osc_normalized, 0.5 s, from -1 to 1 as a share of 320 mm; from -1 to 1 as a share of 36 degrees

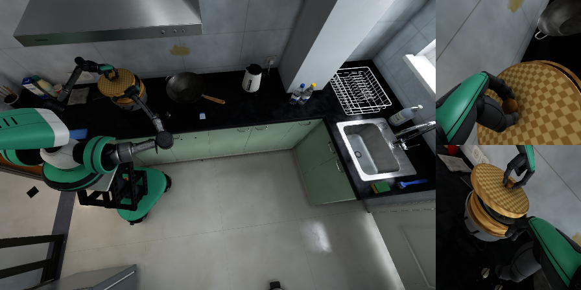R 484 -192 648, 6 5 -100, 82 57 8, 59, tips 15 10 124, 24 84 125, 6 84 125, -10 40 66, -21 39 60. L 634 -2 660, 0 0 -100, -91 43 0, 26, tips 15 -24 124, 23 -63 125, 6 -67 126, -10 -43 56, -22 -42 51. Base. Camera -220 -804 1617, 40 3 -92, 10 -100 1

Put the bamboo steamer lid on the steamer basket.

[0.000, 0.000, 0.000, 0.000, 0.000, 0.000, -0.24, 0.000, 0.000, 0.000, 0.000, 0.000, 0.000, 0.000, 0.000, 0.000, 0.000, 0.000, 0.000, 0.000, 0.000, 0.000, 0.032, -0.088, -0.019, 0.004, 0.001, -0.053, 0.76, 0.000, 0.005, 0.003, 0.001, -0.003, 0.001, 0.000, 0.000, 0.000, 0.000, 0.000, 0.000, 0.000, 0.000, 0.000, 0.000, 0.000, 0.000]
